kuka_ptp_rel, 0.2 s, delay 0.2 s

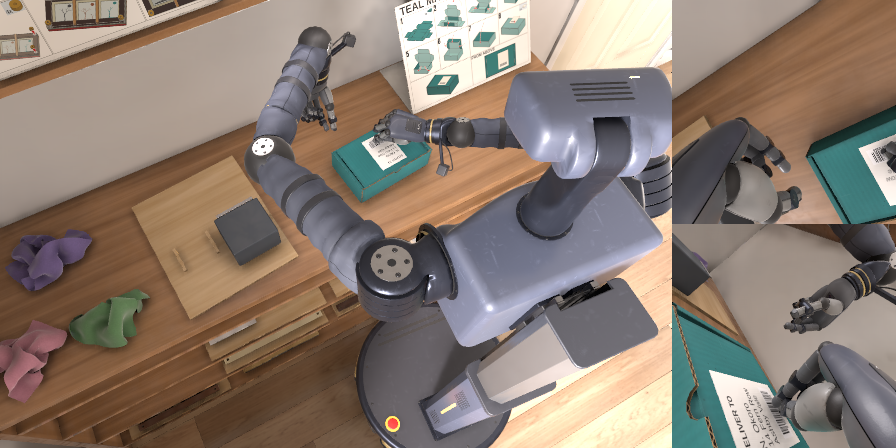R joints 43 37 -75 97 -11 -6 51, 543 15 81, 48 45 -75, 31 71 63, 0, tips 8 47 123, 17 48 125, 7 44 69, -10 41 62, -21 40 56. L joints 81 21 -83 62 81 -99 60, 574 138 163, -67 -12 -73, -67 -33 67, 8, tips 15 -30 124, 15 -64 126, 6 -44 74, -10 -40 66, -21 -39 60. Torso joints 772. Base. Camera -151 394 1171, 41 -15 -90, -37 -93 -1

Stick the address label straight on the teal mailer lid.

R: PTP_REL {A1 7.13, A2 6.71, A3 -6.47, A4 7.85, A5 6.81, A6 -4.90, A7 0.86}
R: GRIP(24.7)
R: SET_thumb({thumb_x 2.5, thumb_y -4.6, thumb_z 0.1})
R: SET_index({index_x -0.1, index_y 3.9, index_z 0.2})
R: SET_ring({ring_x 0.0, ring_y 0.0, ring_z 1.2})
R: SET_little({little_x -0.2, little_y -0.1, little_z 1.2})
L: PTP_REL {A1 -0.05, A2 -0.25, A3 -0.04, A4 -0.74, A5 -0.02, A6 0.11, A7 -0.48}
L: GRIP(8.7)
